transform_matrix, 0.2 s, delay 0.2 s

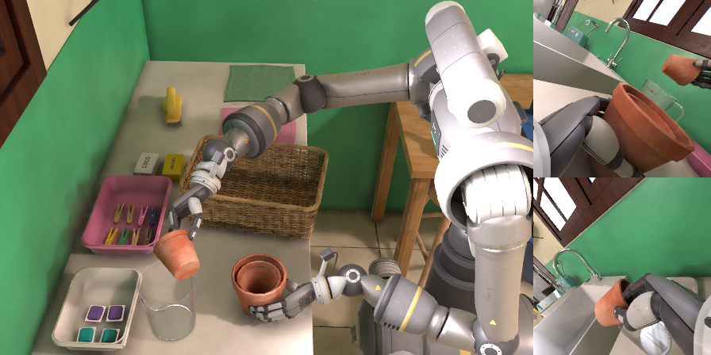R 682 192 239, -28 88 -37, 96 27 -9, 0, tips 15 40 100, 18 53 106, 5 49 104, -10 52 103, -23 70 92. L 539 176 51, 90 -38 -21, -39 -92 0, 81, tips 9 14 102, 19 -92 101, 4 -88 105, -10 -86 102, -23 -84 88. Camera 506 970 1077, 2 -76 -65, -100 -4 0
right matrix: -0.022 0.958 -0.284 0.682 0.382 0.271 0.884 0.192 0.924 -0.090 -0.372 0.239; gripper: 0.000; thumb: 0.015 0.040 0.100; index: 0.018 0.053 0.106; middle: 0.005 0.049 0.104; ring: -0.010 0.052 0.103; little: -0.023 0.070 0.092
left matrix: 0.188 -0.392 0.901 0.539 -0.083 -0.920 -0.383 0.176 0.979 -0.002 -0.206 0.051; gripper: 0.081; thumb: 0.009 0.014 0.102; index: 0.019 -0.092 0.101; middle: 0.004 -0.088 0.105; ring: -0.010 -0.086 0.102; little: -0.023 -0.084 0.088

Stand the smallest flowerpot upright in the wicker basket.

right matrix: -0.294 0.943 -0.155 0.667 0.652 0.316 0.689 0.090 0.699 0.101 -0.708 0.233; thumb: 0.014 0.063 0.086; index: 0.016 0.032 0.097; middle: 0.004 0.041 0.101; ring: -0.010 0.046 0.101; little: -0.024 0.070 0.092
left matrix: 0.190 -0.391 0.900 0.539 -0.087 -0.920 -0.382 0.176 0.978 -0.005 -0.209 0.051; gripper: 0.076; thumb: 0.007 -0.009 0.105; index: 0.019 -0.066 0.106; middle: 0.004 -0.072 0.105; ring: -0.010 -0.079 0.103; little: -0.023 -0.085 0.087
